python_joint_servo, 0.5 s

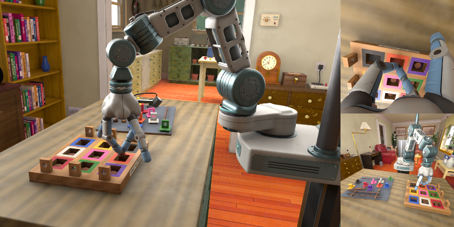R joints -37 8 17 111 0 52 -28, 504 277 67, 0 0 -100, 54 84 0, 0, tips 0 -9 157, 109 0 149, 0 10 157, -109 0 150. Torso joints 585. Base. Camera 230 978 396, 19 -94 -29, -98 -21 4
arm.servo_j([-0.651, 0.139, 0.299, 1.937, -0.005, 0.905, -0.481])
arm.gripper.move(0.000)
arm.move_thumb(0.000, -0.009, 0.157)
arm.move_index(0.109, 0.000, 0.149)
arm.move_middle(0.000, 0.010, 0.157)
arm.move_ring(-0.109, 0.000, 0.150)
torso.move(0.585)
base.move(0.000, 0.000, 0.000)

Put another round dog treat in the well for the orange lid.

arm.servo_j([-0.649, 0.134, 0.356, 1.966, 0.002, 0.822, -0.488])
arm.move_thumb(0.000, -0.009, 0.156)
arm.move_index(0.116, 0.000, 0.145)
arm.move_middle(0.000, 0.008, 0.156)
arm.move_ring(-0.116, 0.000, 0.145)
base.move(0.000, 0.000, 0.001)
